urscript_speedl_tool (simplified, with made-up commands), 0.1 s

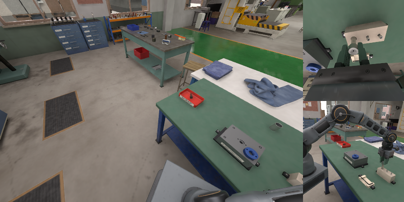R 754 570 50, 0 100 1, 57 1 -82, 25. Base. Camera 684, 0 73 68, 100 0 0

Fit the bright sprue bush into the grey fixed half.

speedl(in_tool([-0.020, -0.072, -0.107, 0.00, 0.00, -0.13]), a=5)
rq_move(254)
set_base([0.000, 0.000, 0.00])
